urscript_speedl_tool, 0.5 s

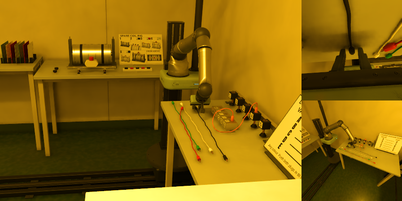R 290 707 1782, -7 71 70, -100 0 -10, 28. Base. Camera 1545, 1 35 94, 100 -2 0

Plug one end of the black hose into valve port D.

speedl(in_tool([0.000, 0.000, 0.001, 0.00, 0.00, 0.00]), a=5)
rq_move(255)
set_base([0.000, 0.000, 0.000])
